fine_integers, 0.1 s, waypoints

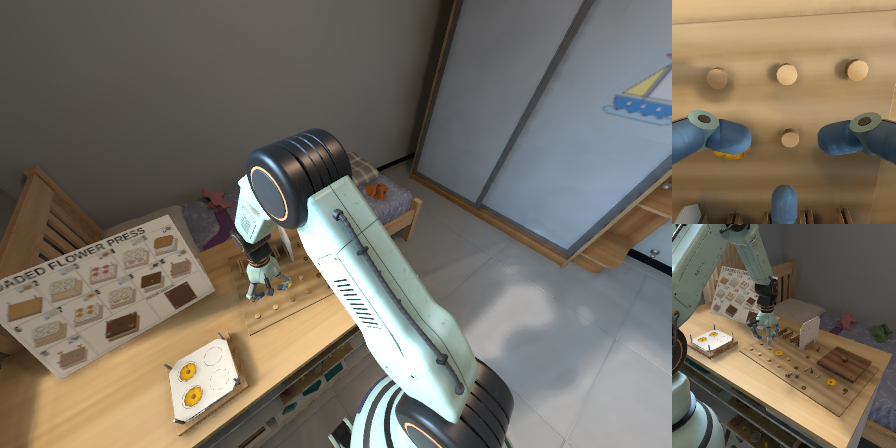R 483 93 71, -1 1 -100, 66 75 0, 48, tips 0 -32 133, 28 16 132, -27 16 132. Base. Camera 36 161 751, 57 -43 -70, -60 -80 0
48339,9294,7137,-11035,-29315,-101,4763,0,-3174,13268,2766,1613,13226,-2731,1608,13208,0,0,0

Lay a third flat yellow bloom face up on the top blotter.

49016,6716,6611,-11447,-29182,40,4758,0,-3196,13196,2770,1624,13217,-2697,1540,13206,2,-45,-9
